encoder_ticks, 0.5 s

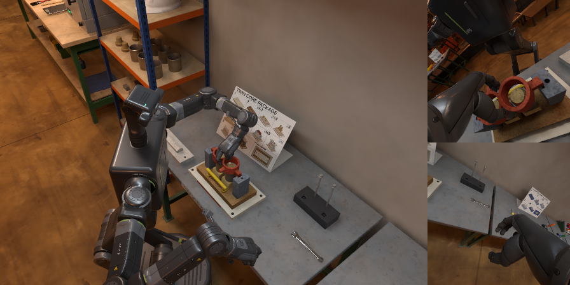R joints 82 91 -54 116 97 -77 10, 374 -392 1163, 0 0 -100, 95 31 0, 50, tips 15 14 124, 23 79 126, 6 80 126, -10 40 66, -22 39 59. L joints 78 49 -70 107 122 -96 -77, 330 164 1048, 0 0 -100, 77 64 0, 43, tips 16 -19 124, 23 -74 126, 6 -80 126, -10 -43 56, -22 -42 50. Torso joints 341. Base. Camera 299 -924 2185, -2 72 -69, 100 2 0
2981,3079,1431,3370,3146,1167,2157,50,15,14,124,23,79,126,6,80,126,-10,40,66,-22,39,59,2940,2600,1252,3267,3439,954,1167,43,16,-19,124,23,-74,126,6,-80,126,-10,-43,56,-22,-42,50,341,0,0,2048

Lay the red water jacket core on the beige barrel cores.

2981,3079,1431,3371,3146,1167,2157,50,15,14,125,23,79,126,6,80,126,-10,40,65,-21,40,60,2934,2601,1250,3267,3433,958,1163,28,17,-35,121,24,-66,124,5,-72,124,-10,-43,56,-21,-41,51,341,0,0,2048
